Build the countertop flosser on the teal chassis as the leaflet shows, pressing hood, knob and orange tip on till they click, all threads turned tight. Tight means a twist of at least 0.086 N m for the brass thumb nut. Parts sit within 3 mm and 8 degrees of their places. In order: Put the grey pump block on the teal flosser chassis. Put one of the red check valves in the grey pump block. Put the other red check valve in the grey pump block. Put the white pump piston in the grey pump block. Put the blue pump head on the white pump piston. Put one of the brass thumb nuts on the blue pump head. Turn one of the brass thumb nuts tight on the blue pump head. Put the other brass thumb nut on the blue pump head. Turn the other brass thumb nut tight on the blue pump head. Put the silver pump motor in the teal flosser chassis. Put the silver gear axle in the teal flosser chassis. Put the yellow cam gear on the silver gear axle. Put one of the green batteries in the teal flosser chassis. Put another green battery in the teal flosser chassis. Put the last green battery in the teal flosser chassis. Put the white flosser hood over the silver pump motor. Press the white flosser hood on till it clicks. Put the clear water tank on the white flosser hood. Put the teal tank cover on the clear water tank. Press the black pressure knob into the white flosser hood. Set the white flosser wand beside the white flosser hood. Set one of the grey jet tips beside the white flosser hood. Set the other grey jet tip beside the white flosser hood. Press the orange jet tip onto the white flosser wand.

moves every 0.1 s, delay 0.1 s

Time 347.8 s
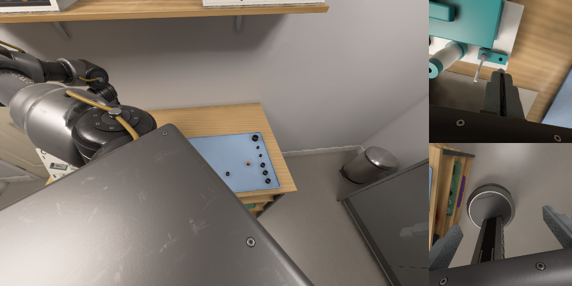C554 R599592250500600500562500421110e623508195 L390652378500600500599500512004e375545331 E552554

L500518499e502512505
L500508499e502504504
hold
L500500500
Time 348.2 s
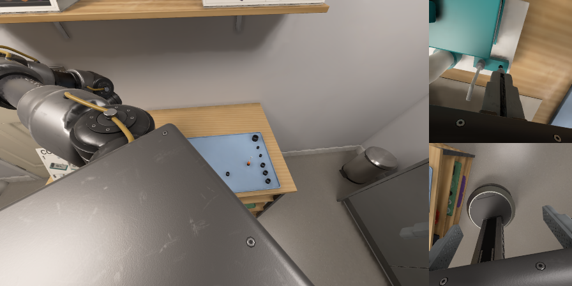C554 R599592250500600500562500421110e623508195 L390660378500600500599500512004e376550334 E552554

hold
hold
L500503500
L500506499
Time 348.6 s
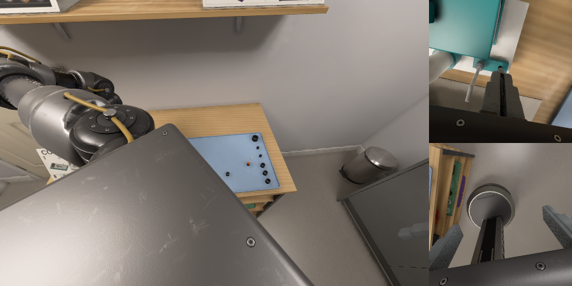C554 R599593250500600500562500421110e623509195 L390661378500600500599500512004e376550334 E552554

L500508500
L500508500
L501509500
L500508499
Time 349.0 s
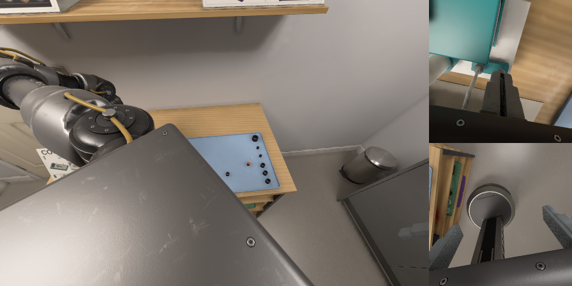C554 R599593250500600500562500421110e623509195 L390664378500600500599500512004e377551335 E552554

L500505500
hold
hold
hold
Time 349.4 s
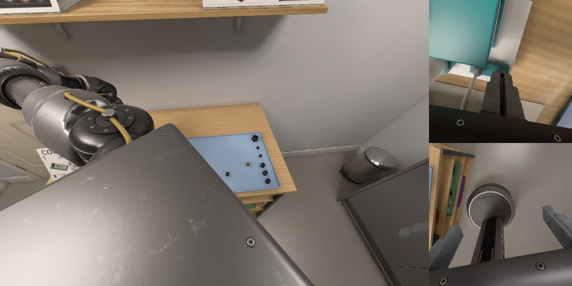C554 R599593250500600500562500421110e623509195 L390665378500600500599500512004e377552336 E552554

hold
L500501500500500500514
hold
hold
hold
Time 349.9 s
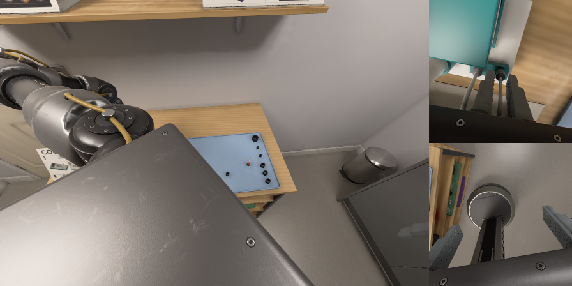C554 R599593250500600500562500421110e623509195 L390666378500600500599500512018e377552336 E552554

L500494500
L500484499
L500469499
L500453499e493480483
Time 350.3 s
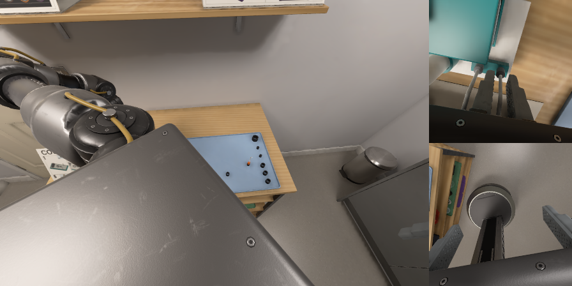C554 R599593250500600500562500421110e623509195 L390662378500600500599500512018e377551335 E552554

L501447500e492478480
L502450499
L510462498
L522478496
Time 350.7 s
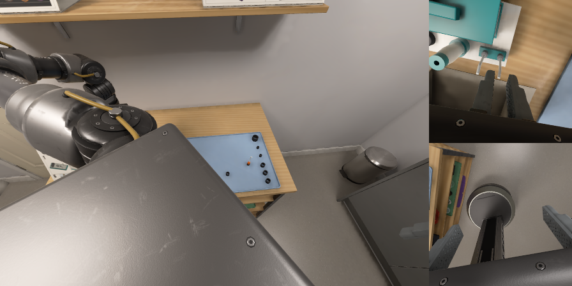C554 R599592250500600500562500421110e623508195 L391643378499600501599500512018e374543329 E552554

L536496495499500499500
L548510493
L555517492e511515525
L558520491e514516529
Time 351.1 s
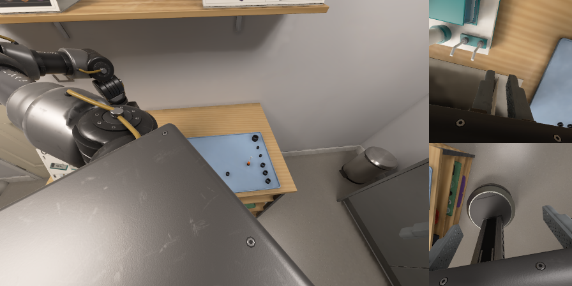C554 R599592250500600500562500421110e623508195 L405642376500600500599500512018e375541330 E552554

L558519491e518518533
L557519490
L558517490500501500500
L559516490
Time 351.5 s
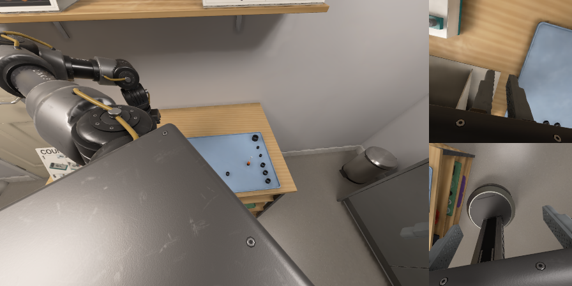C554 R599592250500600500562500421110e623508195 L426649372500600500599500512018e382547342 E552554

L560514490
L560512491
L559510490
L560508490
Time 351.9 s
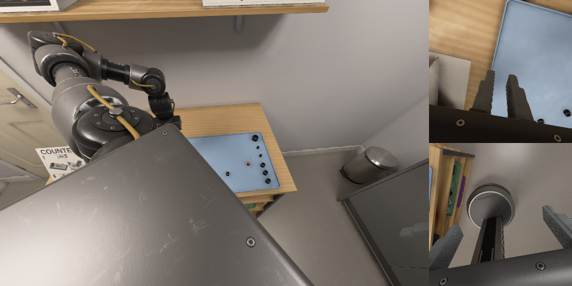C554 R599592250500600500562500421110e623508195 L449655369500600500599500511018e395554358 E552554

L561507490
L561506490
L560504491e561515530
L560503490
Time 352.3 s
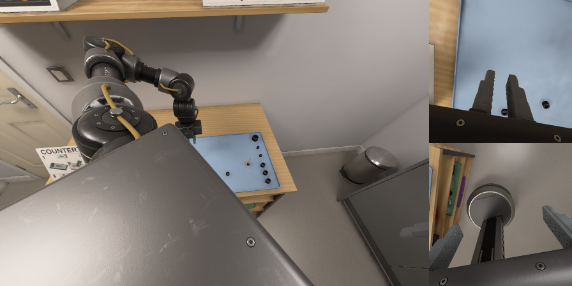C554 R599592250500600500562500421110e623508195 L472657365500600500599500511018e415561372 E552554

L560502490
L560502489
L561501490e567506513
L561500490e570499509
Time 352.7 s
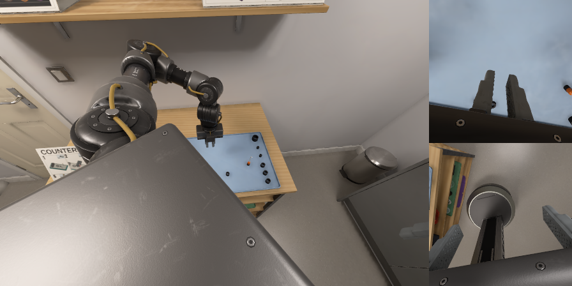C554 R599592250500600500562500421110e623508195 L494658361500600500599500511018e439566381 E552554

L561499490e571492505
L560499490e568492500
L560499491e563495496
L560500490e560498492
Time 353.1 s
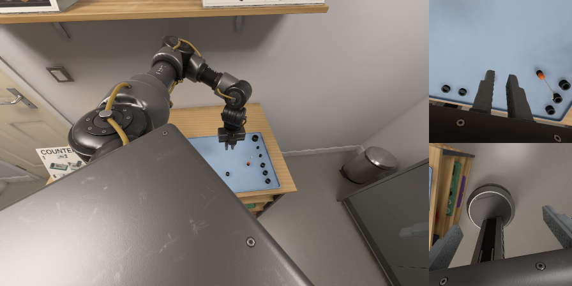C554 R599592250500600500562500421110e623508195 L517658357500600500599500511018e465565383 E552554

L557502490
L552505491
L540509494
L524513496500501499500
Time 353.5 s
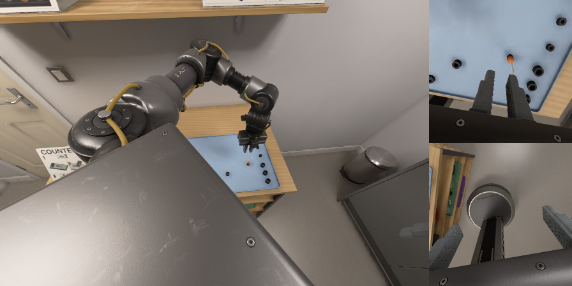C554 R599592250500600500562500421110e623508195 L538660354500600500599500511018e487565379 E552554

L509513499
hold
hold
hold
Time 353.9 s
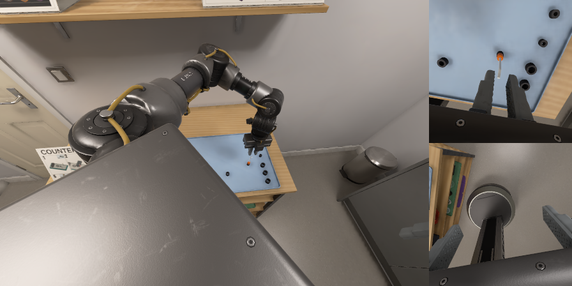C554 R599592250500600500562500421110e623508195 L542663353500600500599500510018e493568377 E552554

hold
L500507499500502500500
L500515499500505500500
L499527499
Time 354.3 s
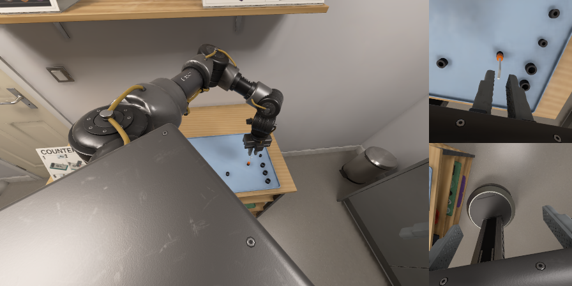C554 R599592250500600500562500421110e623508195 L542665353500600500600500509018e493569377 E552554

L500534500
L500538500
L500535500
L500527500
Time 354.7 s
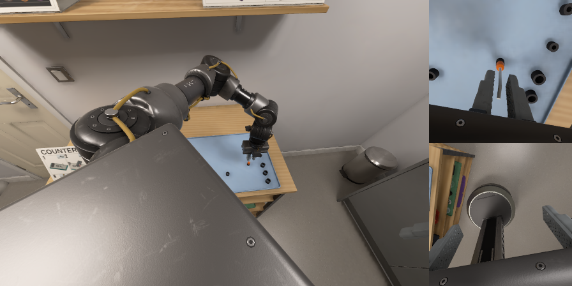C554 R599592250500600500562500421110e623508195 L542677353500600500600500506018e494576375 E552554

L500518500
L500508500
hold
hold
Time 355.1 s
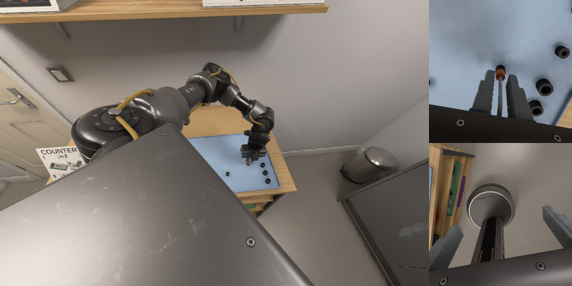C554 R599592250500600500562500421110e623508195 L542684353500600500600500506018e495581373 E552554

L500500500500500500482
hold
hold
hold
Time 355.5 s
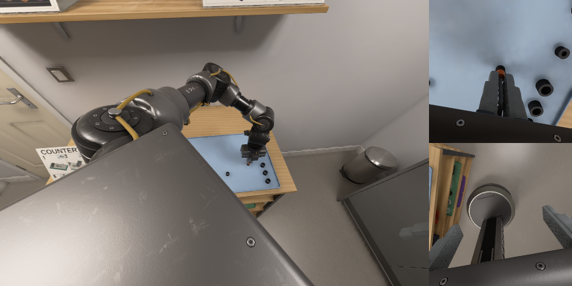C554 R599592250500600500562500421110e623508195 L542684353500600500600500506004e495581373 E552554

hold
hold
L500489500
L500476500
L500459500e499472508
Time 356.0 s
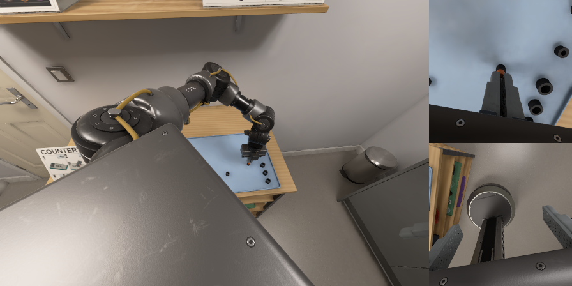C554 R599592250500600500562500421110e623508195 L542681353500600500600500506004e494581373 E552554

L499450500
L496448502
L492455504
L485463508500500501500
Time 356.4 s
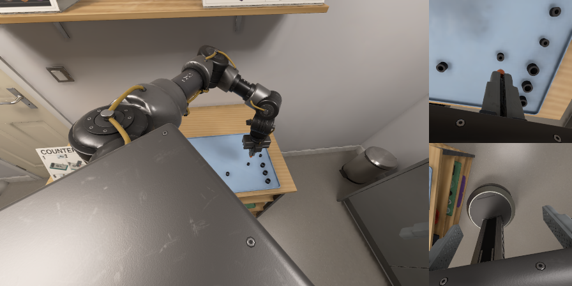C554 R599592250500600500562500421110e623508195 L541664354501600500600499506004e492570377 E552554

L479470512e480474509
L470477517e472473510
L464484521e464479510
L457491525e453489510
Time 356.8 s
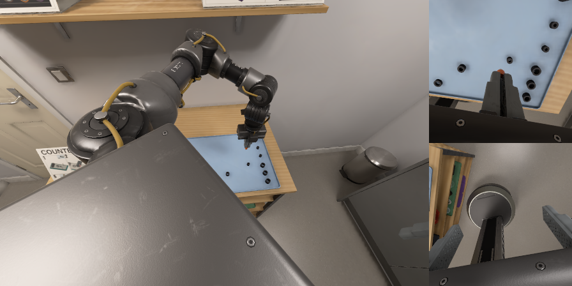C554 R599593250500600500562500421110e623509195 L533653358500600500600500506004e484560380 E552554

L450496528500499500500e445494509
L447499530
L445499532
L445499532
